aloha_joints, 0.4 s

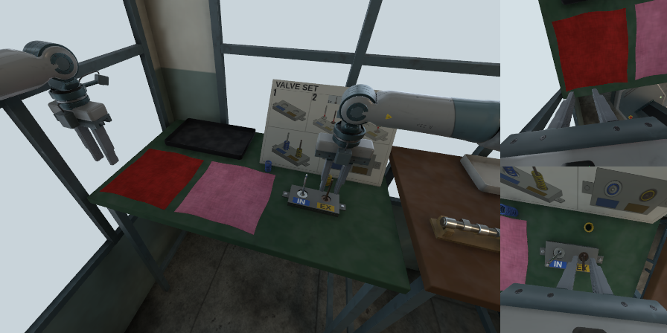R joints 95 63 -94 117 -88 89 -95, 520 -349 66, 0 0 -100, -50 -87 0, 29. L joints 102 36 -98 77 100 -91 9, 710 272 142, 0 0 -100, -53 -85 0, 44. Torso joints 620. Base. Head -13 41. Camera 138 -20 533, 74 -17 -65, -23 -97 0
[1.786, 0.632, -1.709, 1.345, 1.739, -1.594, 0.148, 0.34, 1.658, 1.092, -1.649, 2.049, -1.537, 1.552, -1.665, 0.23, 0.620, 0.000, 0.000, 0.000, -0.228, 0.708]

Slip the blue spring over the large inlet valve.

[1.787, 0.632, -1.708, 1.346, 1.739, -1.594, 0.149, 0.34, 1.677, 1.093, -1.637, 2.051, -1.517, 1.573, -1.665, 0.23, 0.620, 0.000, 0.000, 0.001, -0.228, 0.708]
